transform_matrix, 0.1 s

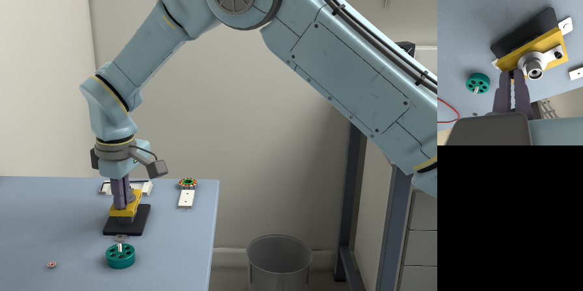R 579 -282 63, 1 0 -100, -33 -94 0, 5. Base. Camera 360 487 502, 6 -92 -40, -100 -6 -1
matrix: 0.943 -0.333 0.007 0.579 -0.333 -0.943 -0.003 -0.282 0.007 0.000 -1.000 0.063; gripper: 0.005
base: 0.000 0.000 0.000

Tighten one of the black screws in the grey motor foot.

matrix: 0.650 -0.760 0.006 0.581 -0.760 -0.650 0.003 -0.282 0.002 -0.007 -1.000 0.063; gripper: 0.000
